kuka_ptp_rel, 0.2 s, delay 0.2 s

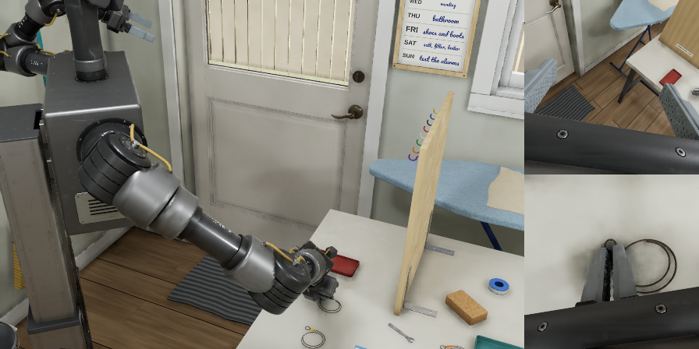R joints 49 20 -87 70 -28 -25 -110, 574 -68 16, 38 37 -85, 69 -72 0, 5. L joints 99 133 -30 143 -70 32 -61, 221 509 631, 87 -2 -50, -7 -99 -8, 110. Torso joints 886. Base. Camera 66 -1181 1079, 25 84 -49, 96 -28 0

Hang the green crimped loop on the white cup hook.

R: PTP_REL {A1 0.96, A2 1.25, A3 0.77, A4 3.60, A5 -2.10, A6 -1.83, A7 1.80}
R: GRIP(0.2)
L: PTP_REL {A1 0.09, A2 0.16, A3 0.09, A4 0.02, A5 0.01, A6 0.18, A7 -0.04}
